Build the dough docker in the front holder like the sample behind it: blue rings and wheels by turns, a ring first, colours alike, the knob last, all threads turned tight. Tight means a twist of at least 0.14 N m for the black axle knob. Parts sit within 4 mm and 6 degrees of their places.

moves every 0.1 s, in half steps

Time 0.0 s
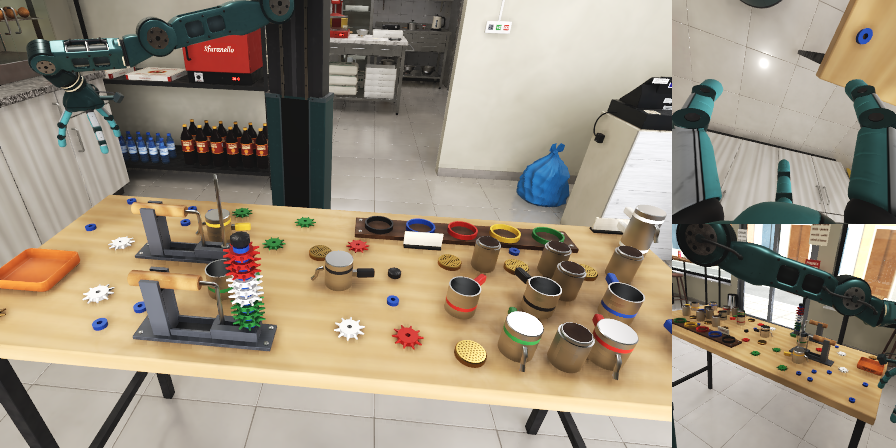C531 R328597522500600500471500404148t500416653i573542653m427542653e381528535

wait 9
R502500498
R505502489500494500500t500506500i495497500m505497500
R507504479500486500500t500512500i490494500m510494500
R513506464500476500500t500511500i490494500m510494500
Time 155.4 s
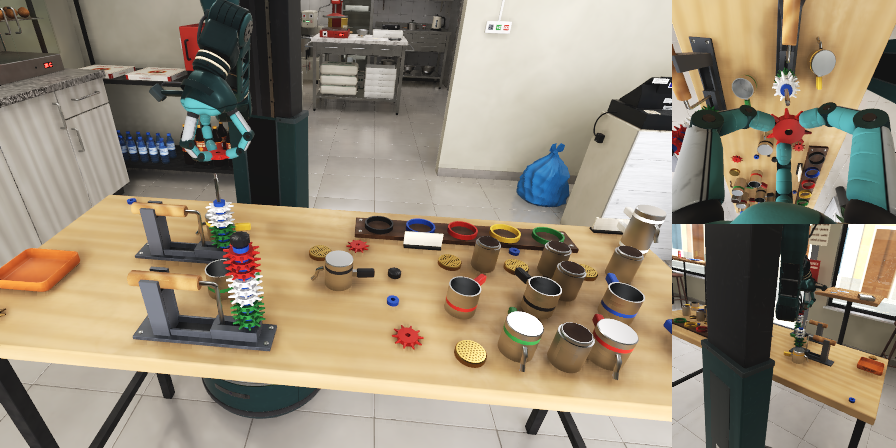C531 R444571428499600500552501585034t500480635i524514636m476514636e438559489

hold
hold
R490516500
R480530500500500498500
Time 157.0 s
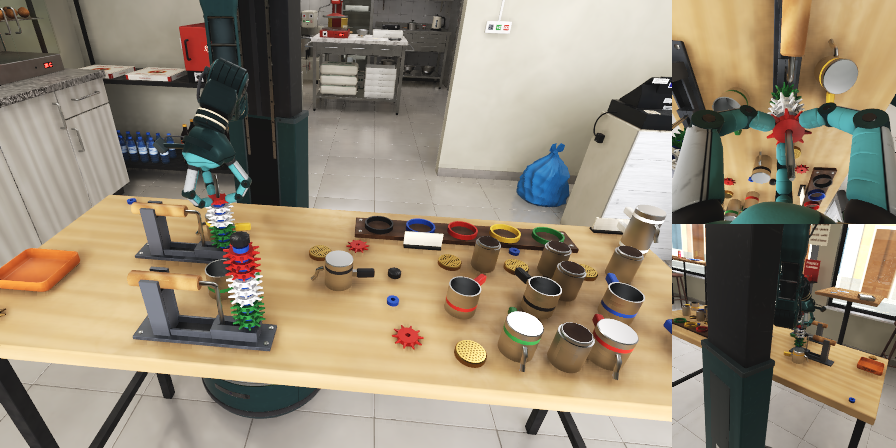C531 R440595428500600500552500585033t500480635i524514636m476514636e434561503

R500500500
hold
hold
Ri497498499
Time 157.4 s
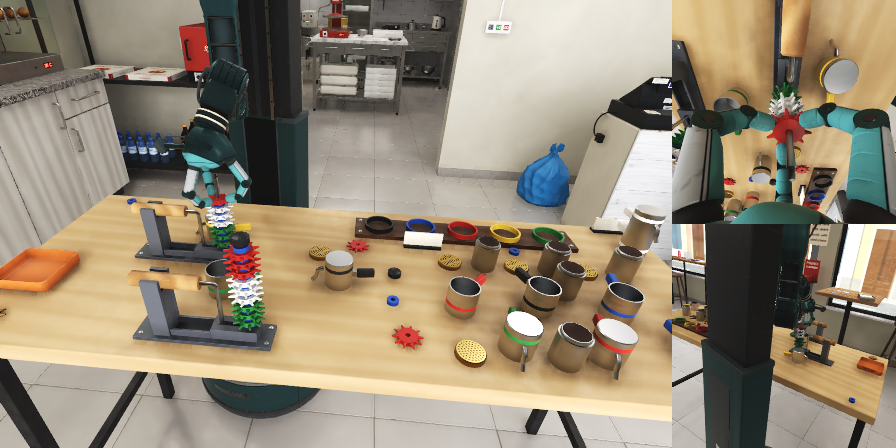C531 R440595428500600500552500585033t500480635i524514636m476514636e434561503

R500498500t500498501i499499500m502499500
R500496500t500492502i502501501m498501501
R500492500t500488503i505503502m495503502
R500480500t500489502i505503502
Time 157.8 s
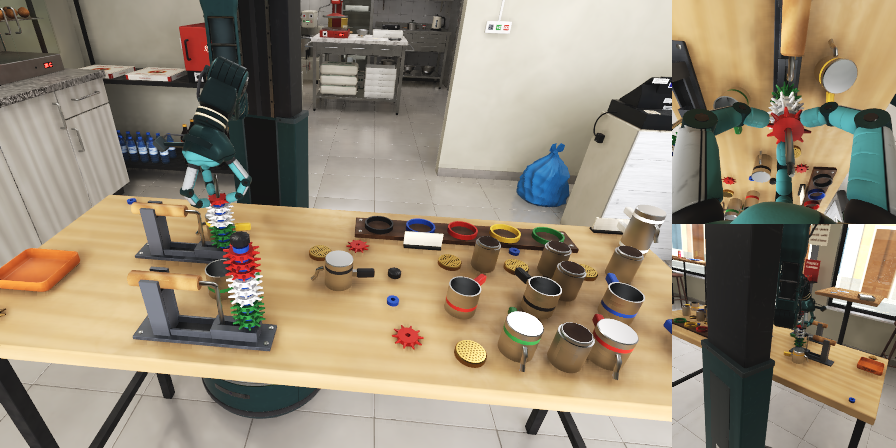C531 R440594428500600500552500585043t500471638i526515637m474515637e434561503

R500460500500500502500
R500436500
R498418500500502500500
R491422504500506500500
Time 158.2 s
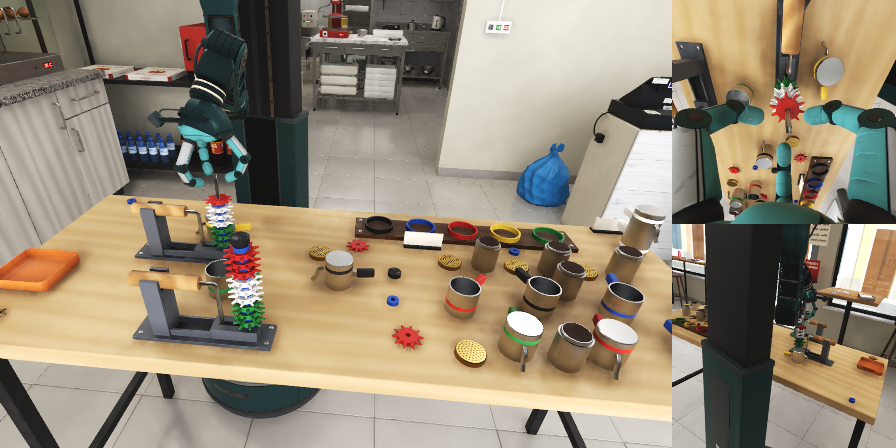C531 R440580428500600499553501585050t500467638i529517638m471517638e435560497

R477436510500512500500
R449450521502522500500
R421462535502532500500
R404478544502538500500
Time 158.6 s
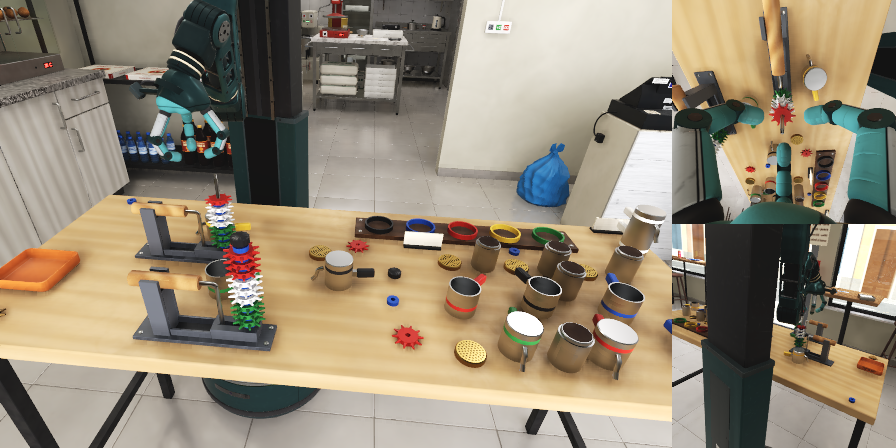C531 R428571433500600500567500574050t500467638i529517638m471517638e435560493

R399496549500540502500
R399512551500540502500
R402526552500540502500
R404538556500540502500
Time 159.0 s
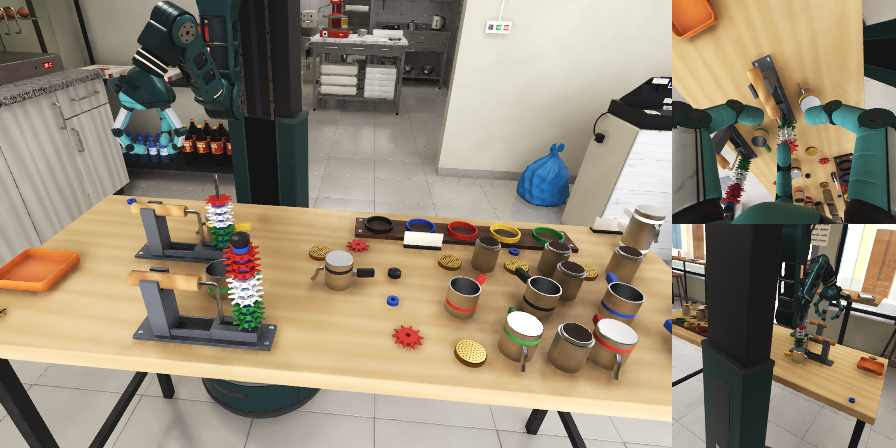C531 R408574444500600500585500553050t500467638i529517638m471517638e431560500

R409546559502540502500
R412552563502542502500
R416556562500542502500
R420560565500540502500
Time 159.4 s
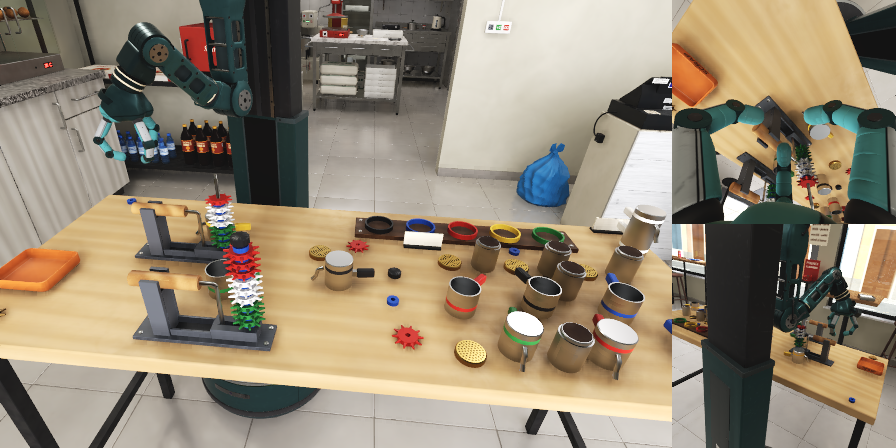C531 R390584456501600500597499526050t500467638i529517638m471517638e433561509

R425562568500540502500
R430562572500540502500
R436562572500540502500
R438562572500540502500
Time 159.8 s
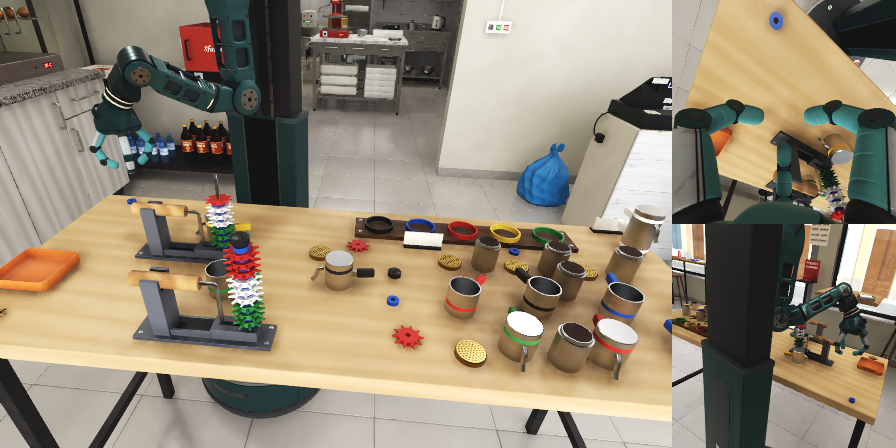C531 R376596471501600500600499498050t500467638i529517638m471517638e438560513

R440566572500542502500
R444568571500542502500
R448572570500540502500
R453576565502538502500
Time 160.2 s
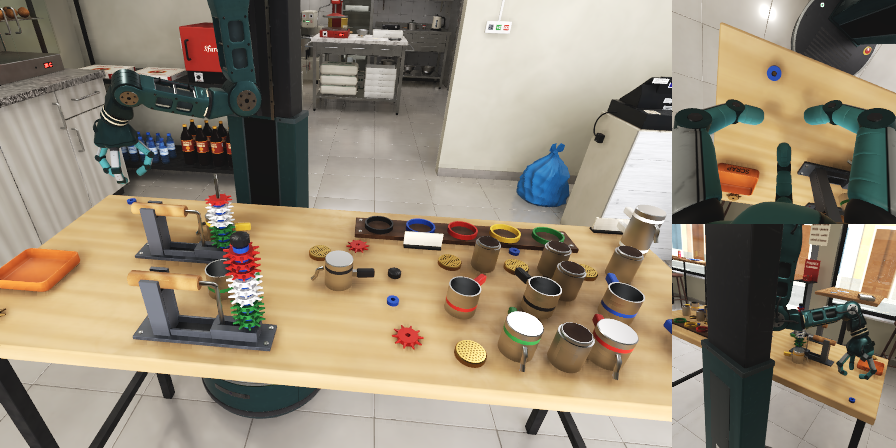C531 R365610485501600499595499470050t500467638i529517638m471517638e439560512

R460578558502534502500
R473570539500524502500
R485554521500516502500
R495530507
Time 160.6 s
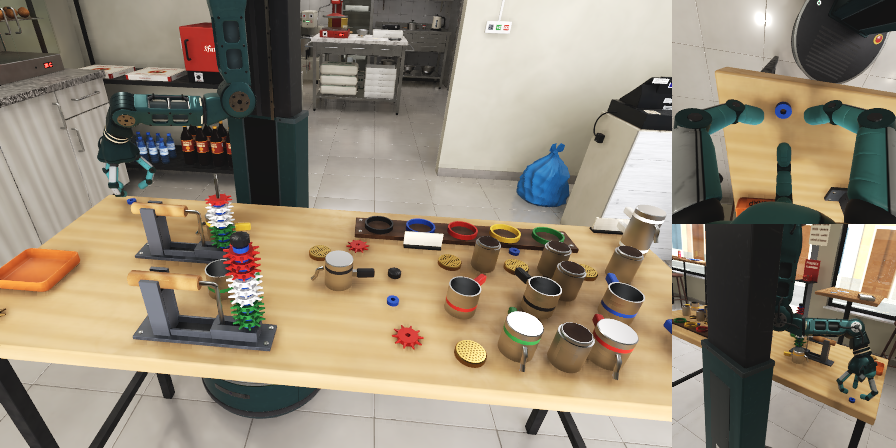C531 R360623492501600500589499455050t500467638i529517638m471517638e437561509

hold
hold
R502500500
R502502500t500503499i498499499m502499499
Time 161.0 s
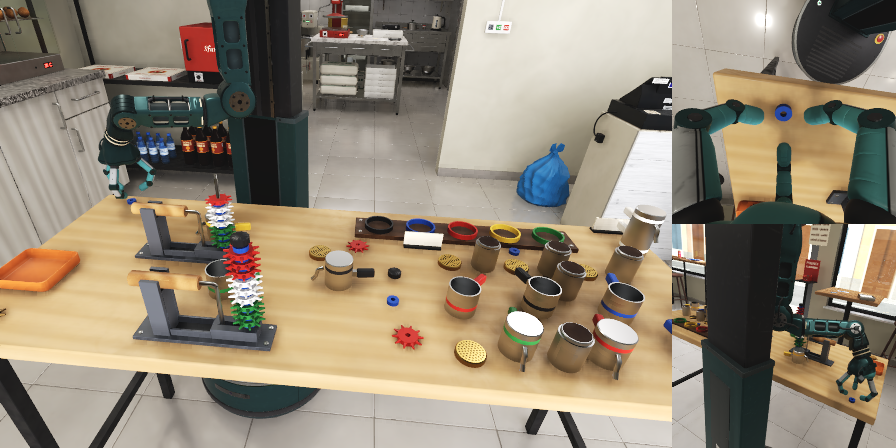C531 R360623492500600500589500455050t500467638i529517638m471517638e437561509

R500512500t500506499i496498499m504498499
R500526500t500505499
R500534500500500502500i497498499m503498499
R500534500t500500499i497498499m503498499
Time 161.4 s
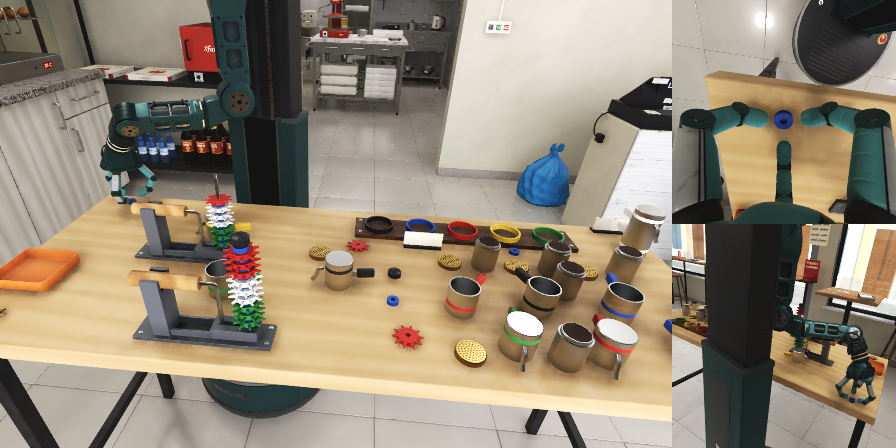C531 R360628492499600500589501455041t500472637i525515637m475514637e436561509

R500528500t500502500
R500518500
R500508500
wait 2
R500502500500500498500t500504500i496498500m504498500
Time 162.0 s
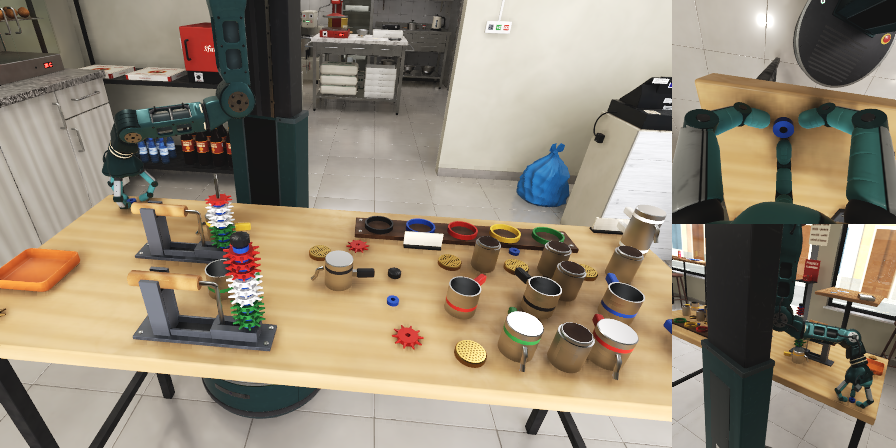C531 R360631492499600500589501455037t500474637i523513636m477513636e436561509

hold
Ri496498500m504498500
Rt500503500i496498500m504498500
Rt500503500i496498500m504498500
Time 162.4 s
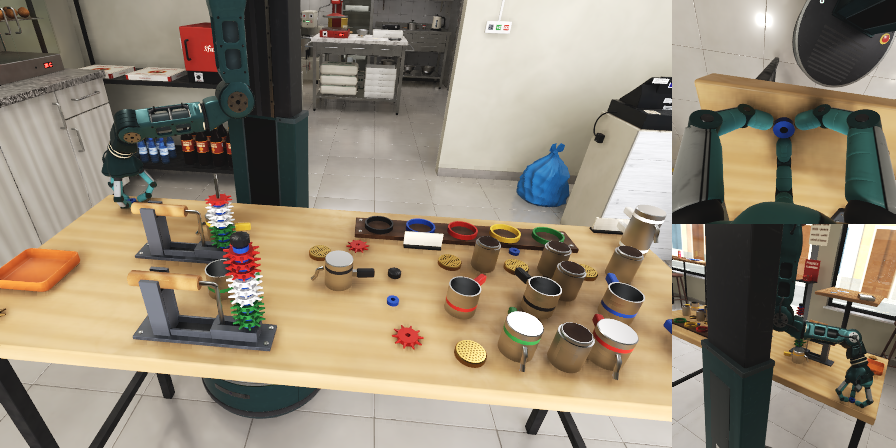C531 R360631492500600500589500455027t500478636i519511636m481511636e436561509

R502502500500498498500t500503500i496498500m504498500
Rt500503500i496498500m504498500
Rt500503500i496498500m504498500
Rt500499500i499500500m501500500
R500502500t500501499i497498498m503498498
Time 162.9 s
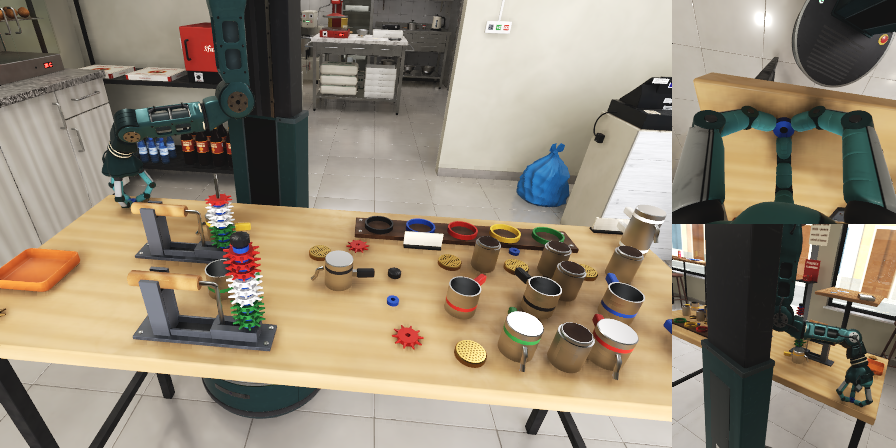C531 R360631492501600500590499456020t500480636i516509637m484509637e436561509

Rt500503498i495497496m505497496
Rt500504497i494496495m506496495
R500498500i494497496m506497496
R500486500500498502500t500503498
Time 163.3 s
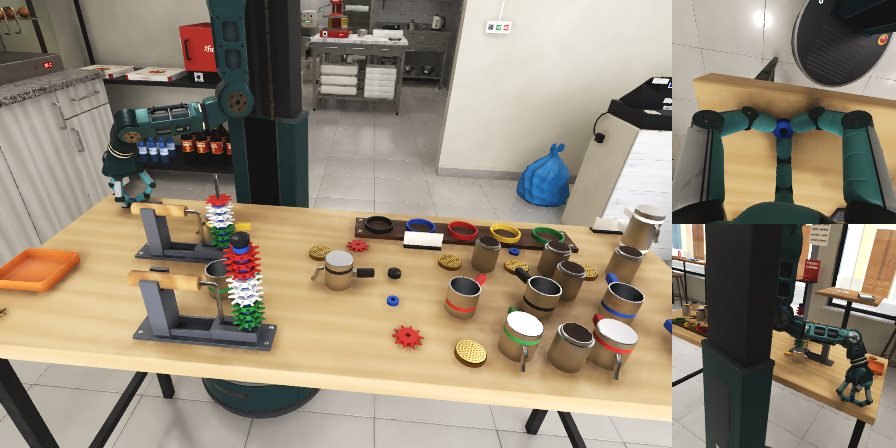C531 R360631492501600500590499456019t500481635i515509635m485509635e436561509

R502470498500496502500
R506446487500488502500
R512426474500480500500
R521416458500470500500
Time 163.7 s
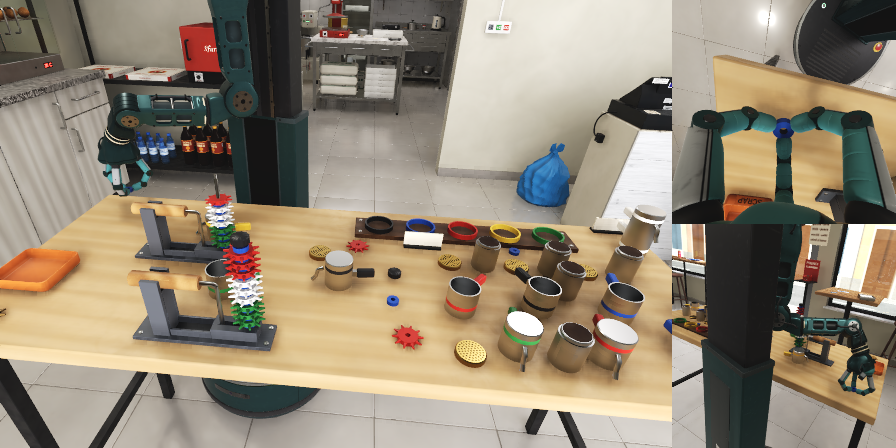C531 R362619489499600500594501465019t500481635i515509635m485509635e438561510

R531414444500464500500
R540420438500462498500
R543428435500462498500
R547436435498462498500
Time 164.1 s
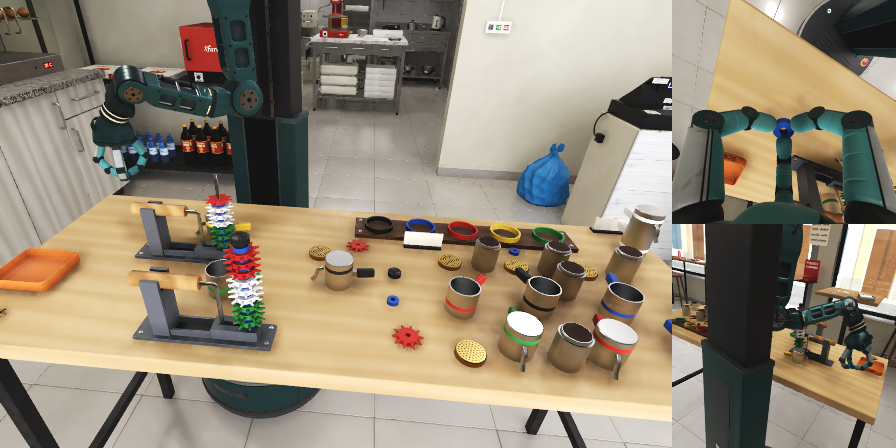C531 R370603476499600500600501491019t500481635i515509635m485509635e440560513

R553440434498462498500
R560442436500462498500
R566446437500462498500
R572452436500460498500
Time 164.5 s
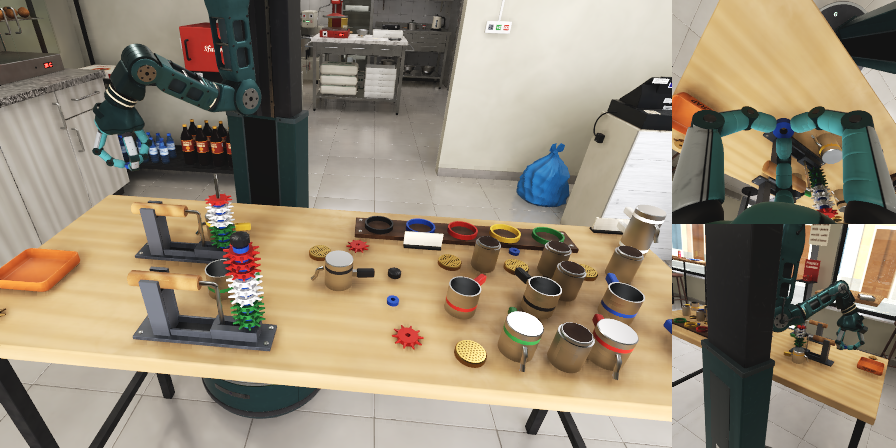C531 R383592463499600500598501518019t500481635i515509635m485509635e438560514

R578456437500462498500
R584458438500462498500
R589460441498464498500
R591464443498464498500
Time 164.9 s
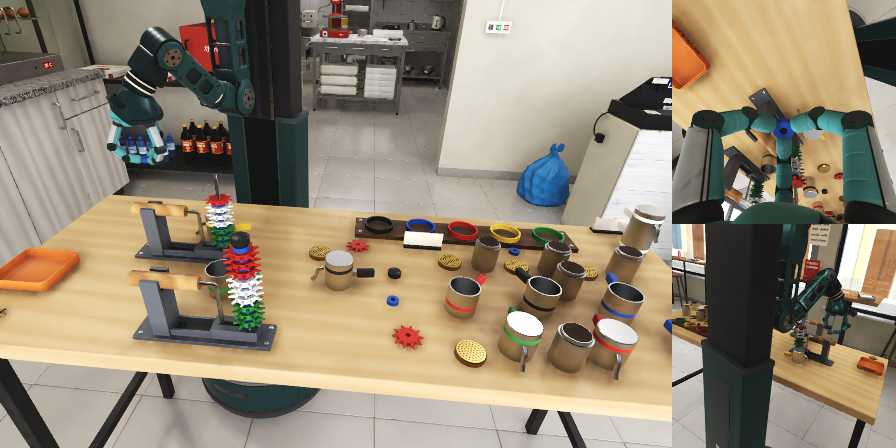C531 R400583451499600500590501544019t500481635i515509635m485509635e434561513

R592468445500466498500
R594470447500466498500
R596470448500464498500
R599470452500464498500
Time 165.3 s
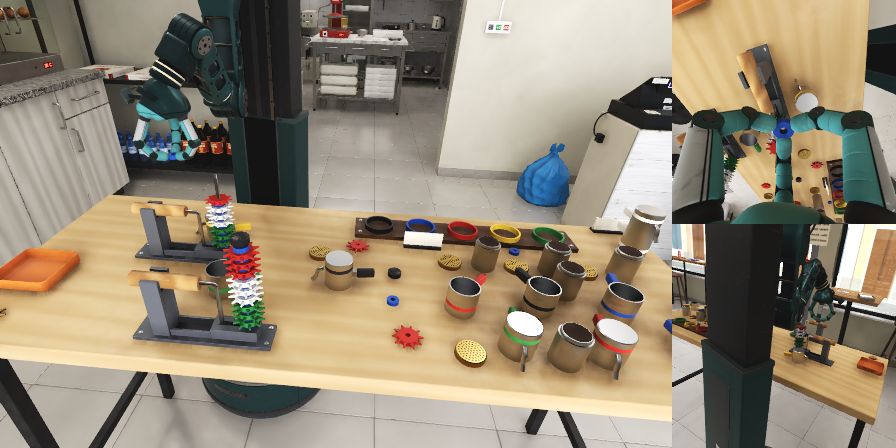C531 R419577441499600500576501565019t500481635i515509635m485509635e432561505

R599472454500464498500
R593480455500464498500
R583488455500466498500
R562492462500474498500
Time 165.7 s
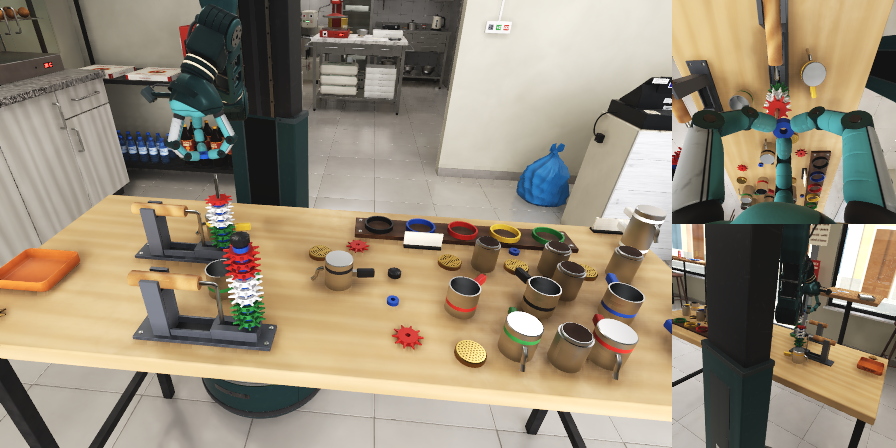C531 R438573432499600500558501582019t500481635i515509635m485509635e435560495

R542496474500482498500
R520498486500490498500
hold
hold
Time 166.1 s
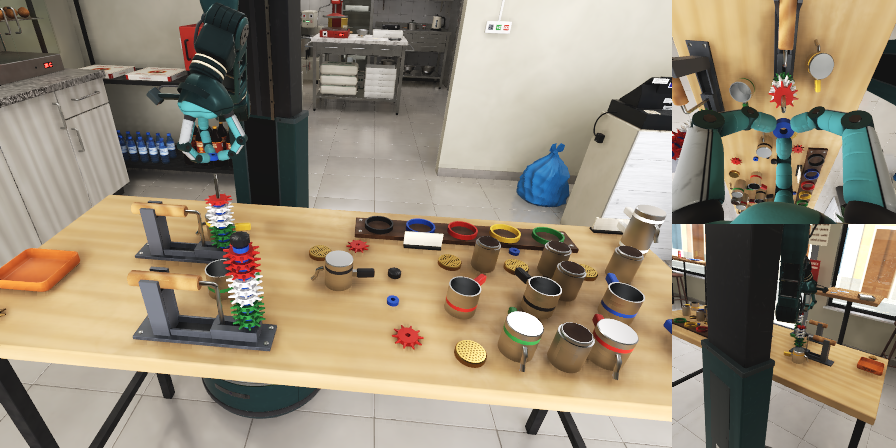C531 R441573430500600500552500585019t500481635i515509635m485509635e437559492

hold
R498520500
R498538500
R498542502
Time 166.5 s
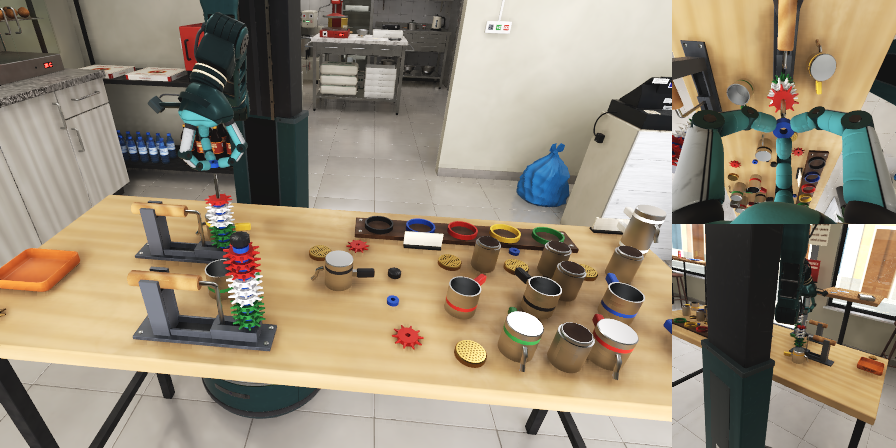C531 R441577430500600500553500585019t500481635i515509635m485509635e436560494

R498534500500500500500
R500532500
R500534500
R500544500
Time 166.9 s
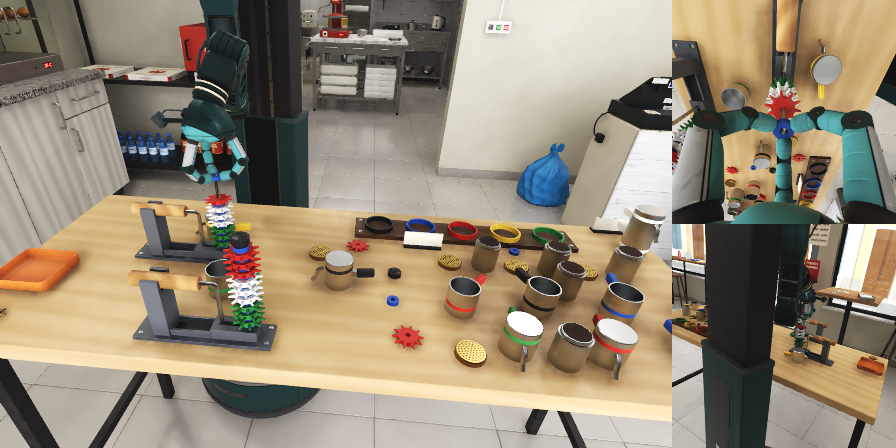C531 R441584430500600500553500585019t500482635i515509635m485509635e435560499

R500552500
R500548502
R500534500
R498518500
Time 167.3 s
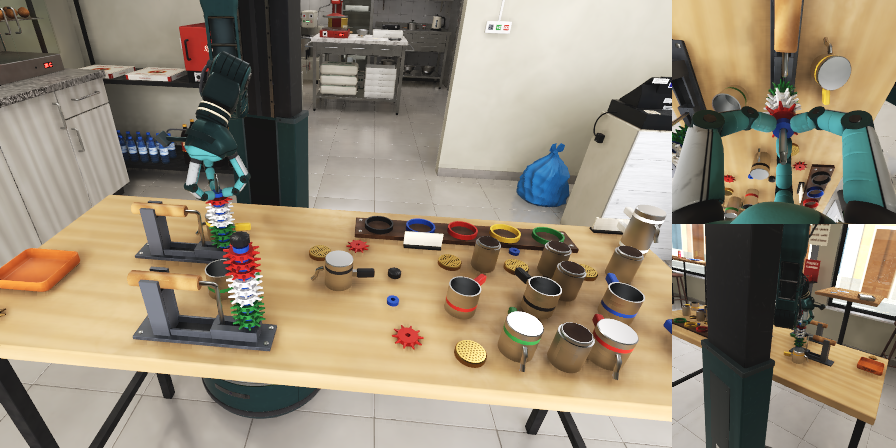C531 R441593430500600500553500585019t500481635i515509635m485509635e434561503

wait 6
R498498500
hold
hold
Rt500502499m506495496
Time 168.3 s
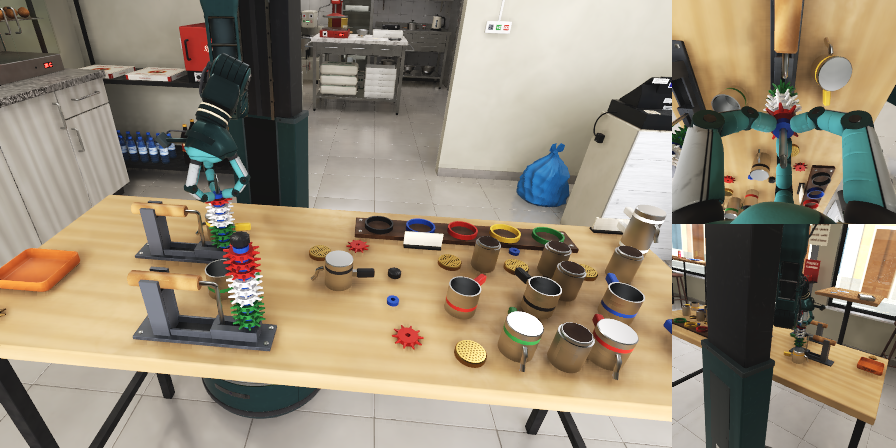C531 R441593430500600500553500585019t500481635i515509635m485509635e433561504

Ri496497498m504497497
Rt500501500i499499499m502499499
Rt500499500i501500500m499500500
R498498500i501501500
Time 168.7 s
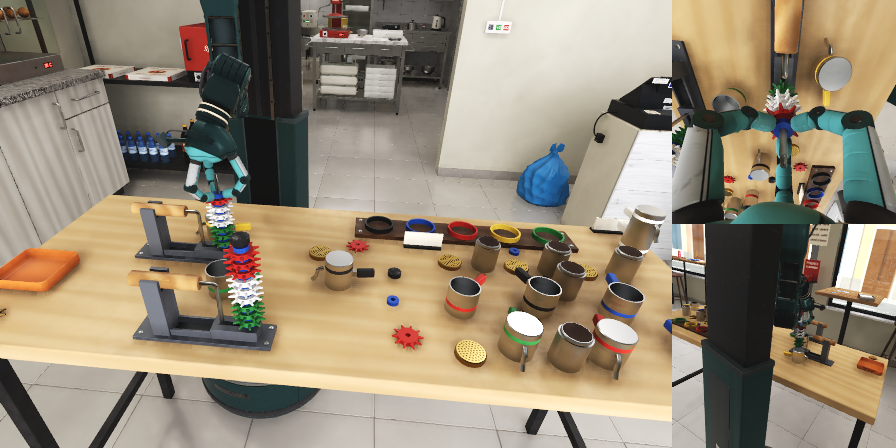C531 R441593430500600500553500585021t500481636i516509636m484509636e433561504

R500494500t500498500i502501500m499501500
R500480500t500497500i502501500m498501500
R500464500t500494500i506503500m495503500
R500440500t500489501i510506500m490506500
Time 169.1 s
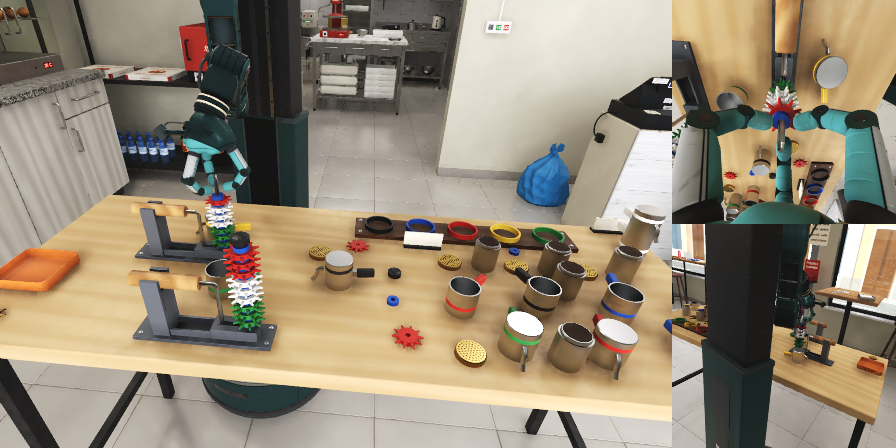C531 R441588430500600500553500585029t500476636i519511636m481511636e434561502

R502426500t500490502i511506502m490506502
R512428500t500493502
R527442501502502502500
R557460502
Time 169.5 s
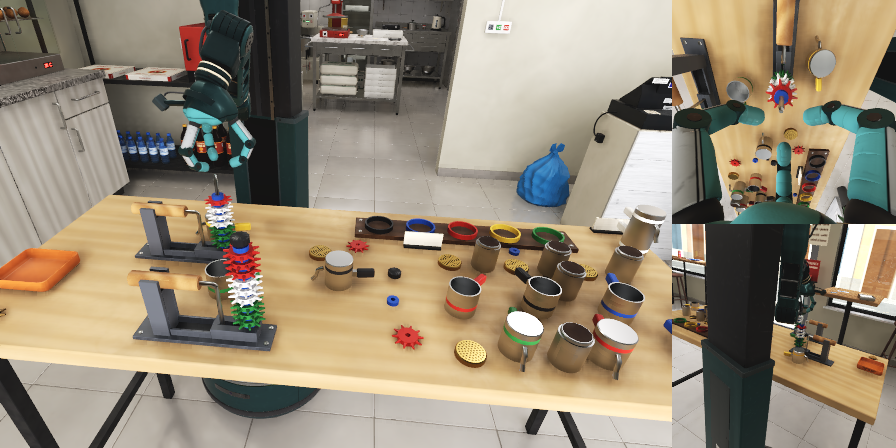C531 R444574430500600500553500585048t500467638i528516637m472516638e437560494

R584478503m499501500
R601504508
R604524512
R600542515
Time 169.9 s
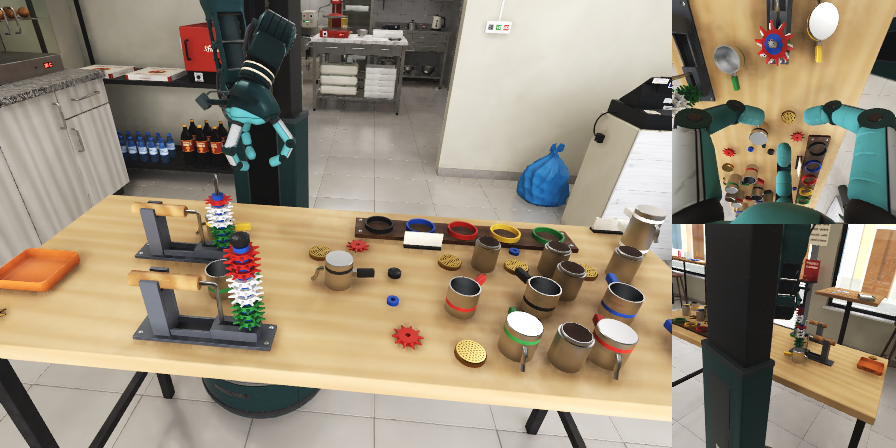C531 R465576432499600500553500585049t500467638i528516637m471517638e444558490

R594552516
R590562516
R588564517
R588566517
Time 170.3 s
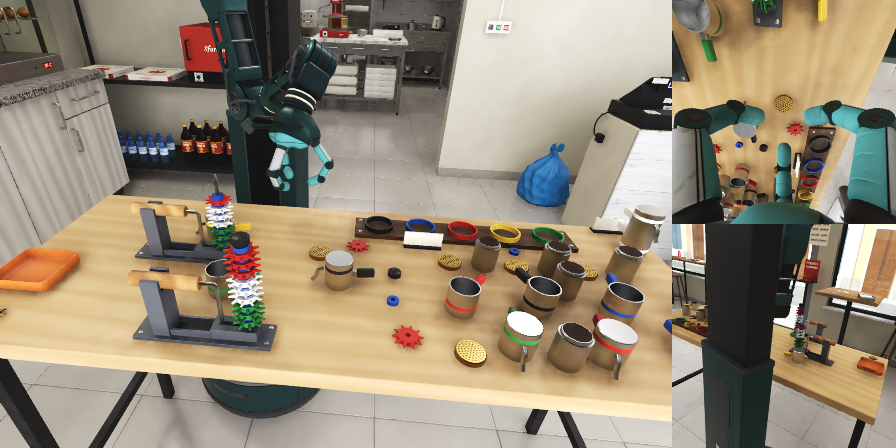C531 R483588435499600500553500585049t500467638i528516637m471517638e449558491

R588566515
R586568515
R584568515
R584572515
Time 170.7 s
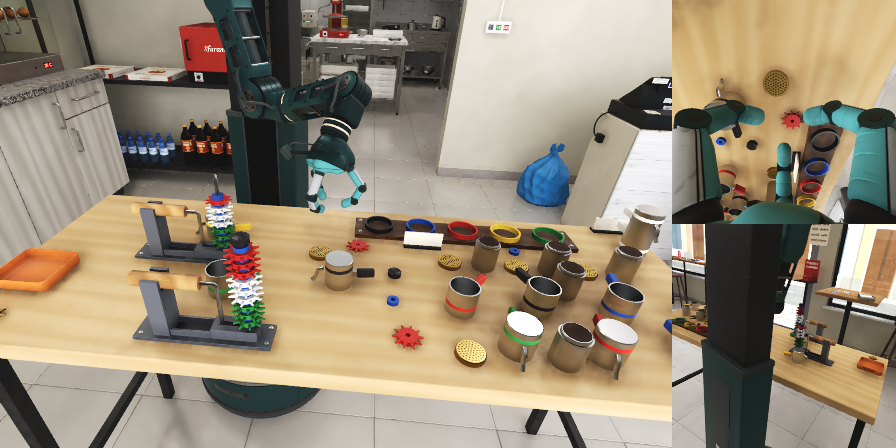C531 R501603438499600500553500585049t500467638i528516637m471517638e456556490

R580574514
R569576512500502498500
R554578509
R534566506
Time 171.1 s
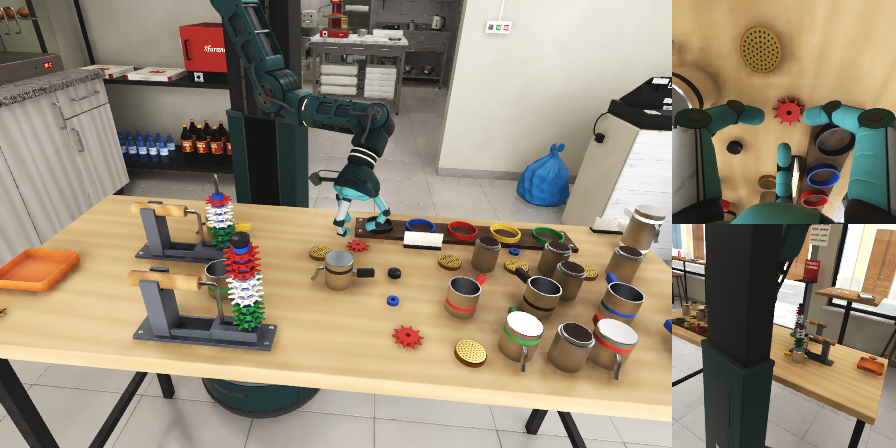C531 R514618440499600500554500584049t500467638i528516637m471517638e467551488

R515548503
R504524501
hold
hold
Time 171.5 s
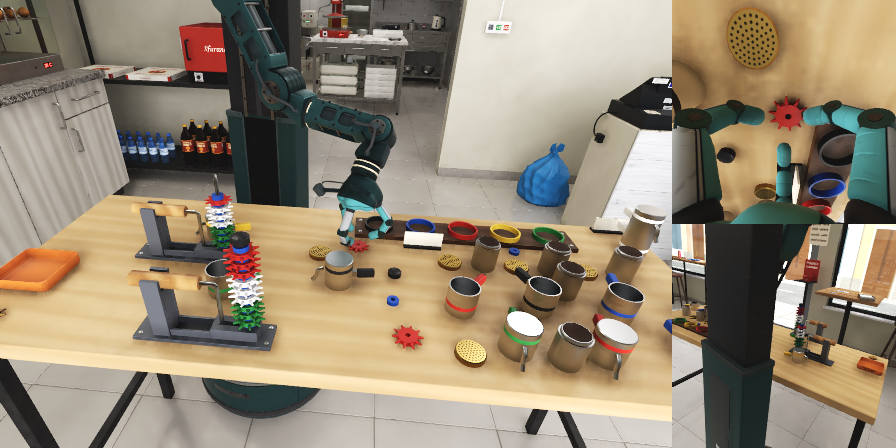C531 R516623441500600500554500584049t500467638i528516637m471517638e469550487

R498500500
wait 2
R500500500
R500502500
hold
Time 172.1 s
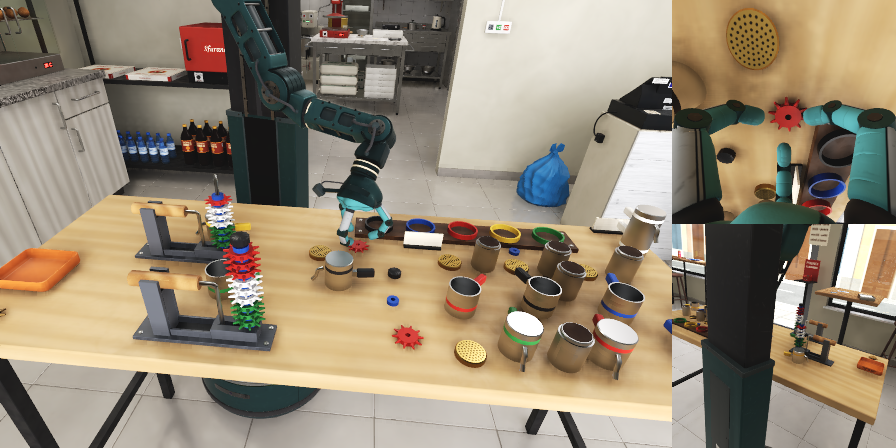C531 R515623441500600500554500584049t500467638i528516637m471517638e469550487

hold
hold
R502518498
R502538498
